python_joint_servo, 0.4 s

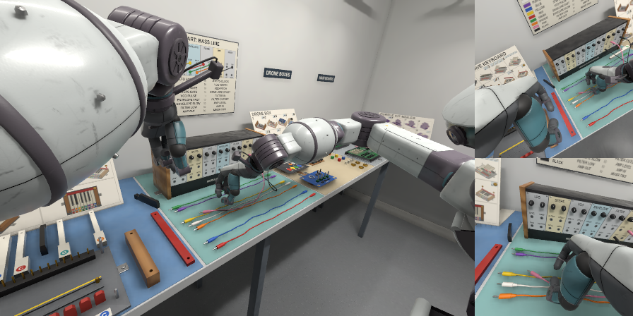R joints 134 33 -98 117 56 -74 114, 726 56 43, 4 35 -94, 97 -25 -5, 8, tips 24 38 133, 26 78 135, 9 54 93. L joints 146 69 -81 119 96 -87 54, 619 263 241, -22 -16 -96, -98 6 21, 8, tips 24 -38 133, 26 -79 135, 8 -54 93. Torso joints 283. Base. Camera 226 441 450, 70 -62 -36, -64 -76 7
right.servo_j([2.346, 0.577, -1.712, 2.050, 0.979, -1.288, 1.983])
right.gripper.move(0.008)
right.move_thumb(0.024, 0.038, 0.133)
right.move_index(0.026, 0.078, 0.135)
right.move_middle(0.009, 0.054, 0.093)
left.servo_j([2.548, 1.197, -1.417, 2.085, 1.683, -1.525, 0.936])
left.gripper.move(0.008)
left.move_thumb(0.024, -0.038, 0.133)
left.move_index(0.026, -0.079, 0.135)
left.move_middle(0.008, -0.054, 0.093)
torso.move(0.283)
base.move(0.000, 0.000, 0.000)

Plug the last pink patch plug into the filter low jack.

right.servo_j([2.325, 0.481, -1.730, 1.983, 0.945, -1.296, 2.028])
right.move_index(0.026, 0.079, 0.135)
right.move_middle(0.009, 0.054, 0.092)
left.servo_j([2.553, 1.195, -1.414, 2.084, 1.686, -1.530, 0.938])
left.move_middle(0.009, -0.054, 0.092)
torso.move(0.281)
